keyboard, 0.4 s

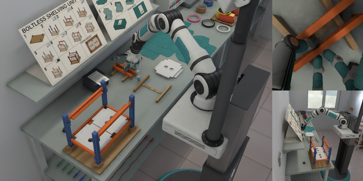R -36 1374 1615, -27 96 5, 60 12 79, 21, tips 0 -18 147, 112 -37 129, 11 15 147, -11 15 147, -111 -36 131. Base. Camera 1417, 1 70 72, 100 -1 0

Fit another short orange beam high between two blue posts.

> f1 x5 thumb 0 3 0 middle -2 -4 0 ring 2 -3 0
